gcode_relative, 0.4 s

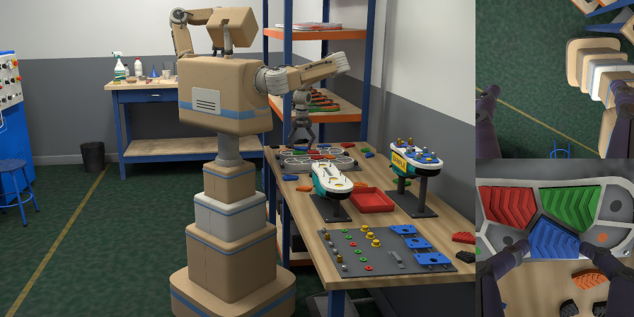R 300 -183 56, -1 0 -100, -71 71 0, 56, tips 0 -36 146, 0 36 146. L 286 373 384, 0 0 -100, 0 -100 0, 126, tips 0 75 146, 0 -74 147. Base. Camera -1323 -1494 649, 65 70 -30, 73 -68 -2

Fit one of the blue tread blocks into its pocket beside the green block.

T1 G91 G1 X-0.5 Y-0.9 Z-4.0 A1.0 B-1.1 C1.0 S40.8
